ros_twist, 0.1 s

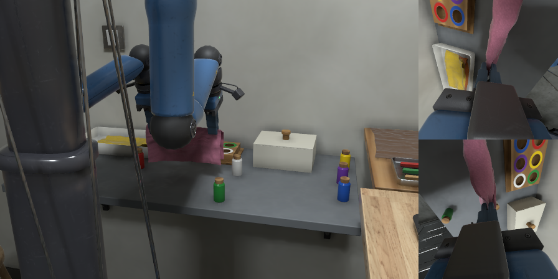R 391 -260 960, 24 -4 -97, 96 -16 25, 3. L 430 -71 959, 24 -4 -97, -96 16 -25, 9. Base. Camera -855 -387 1360, 94 11 -33, 11 -99 -1

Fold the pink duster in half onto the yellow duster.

right_twist: {linear: {x: 0.104, y: 0.006, z: 0.091}, angular: {x: -0.04, y: -0.30, z: 0.01}}
right_gripper: {position: 0.000}
left_twist: {linear: {x: 0.100, y: 0.008, z: 0.089}, angular: {x: -0.03, y: -0.29, z: 0.00}}
left_gripper: {position: 0.005}
cmd_vel: {linear: {x: 0.000, y: 0.000}, angular: {z: 0.00}}
